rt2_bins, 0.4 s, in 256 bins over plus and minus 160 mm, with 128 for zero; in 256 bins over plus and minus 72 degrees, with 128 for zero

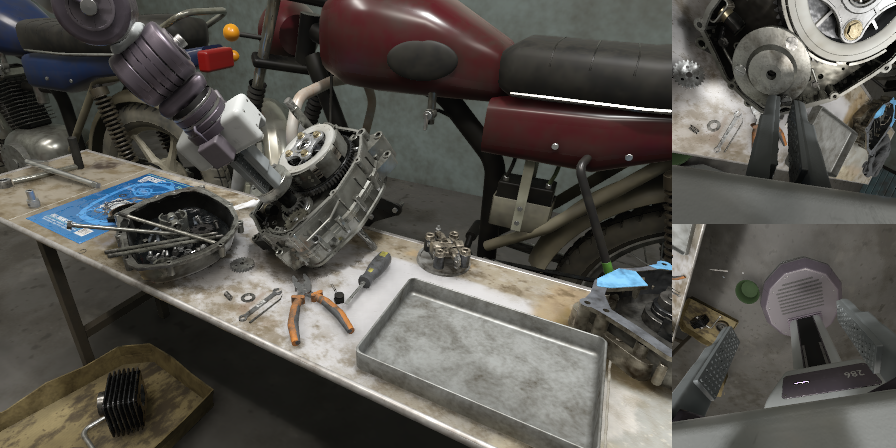R 306 43 493, 0 0 -100, 0 -100 0, 104. L 370 610 150, 59 10 -80, 75 -43 50, 11. Camera 288 14 406, 25 85 -47, 96 -29 0

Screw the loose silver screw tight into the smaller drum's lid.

0 128 128 128 128 128 128 0 132 128 131 81 136 193 197
